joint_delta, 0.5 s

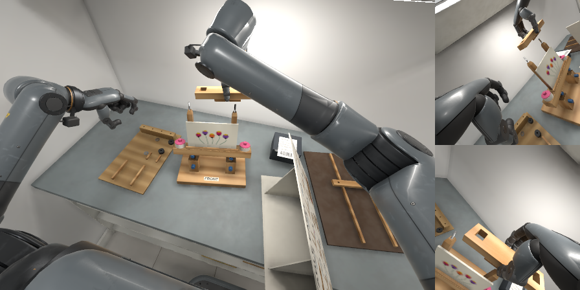R joints 78 13 -54 84 42 -95 60, 603 137 368, -2 -6 -100, 98 21 -4, 33, tips 17 21 124, 26 71 125, 6 71 124, -15 71 121. L joints -20 53 33 128 75 -66 -10, 471 431 298, 25 -8 -96, -91 32 -26, 19, tips 17 -21 108, 26 -71 109, 6 -43 74, -13 -40 67. Torso joints 692. Base. Head 17 49. Camera 125 23 684, 63 19 -75, 29 -96 0

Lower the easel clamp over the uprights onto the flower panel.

R569421486347608533487485t507548477i498471489m500485495r500493499 L500500501501501499500501t500500500i500499500m500500500r500500500 B500500500
